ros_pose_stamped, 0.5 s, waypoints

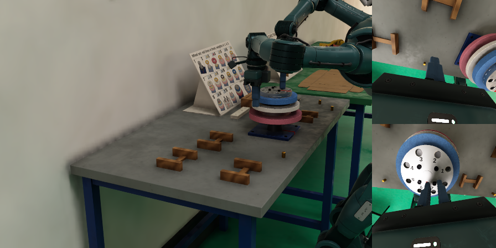R 374 17 187, 1 1 -100, 33 -95 -1, 17. L 394 245 172, 0 1 -100, 1 -100 -1, 0. Base. Camera -165 1730 620, 47 -83 -31, -88 -48 -3
right_pose: {position: {x: 0.3743, y: 0.0166, z: 0.1871}, orientation: {x: -0.986, y: -0.165, z: -0.004, w: 0.003}}
right_gripper: {position: 0.0169}
left_pose: {position: {x: 0.3939, y: 0.2448, z: 0.1721}, orientation: {x: -1.000, y: -0.003, z: 0.002, w: 0.003}}
left_gripper: {position: 0.0000}
base: {forward: 0.0000, left: 0.0000, turn_left: 0.000}

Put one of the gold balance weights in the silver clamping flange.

right_pose: {position: {x: 0.3752, y: 0.0166, z: 0.1848}, orientation: {x: -0.983, y: -0.181, z: -0.003, w: 0.004}}
right_gripper: {position: 0.0000}
left_pose: {position: {x: 0.3938, y: 0.2448, z: 0.1721}, orientation: {x: -1.000, y: -0.003, z: 0.002, w: 0.003}}
left_gripper: {position: 0.0011}
base: {forward: 0.0000, left: 0.0002, turn_left: 0.000}
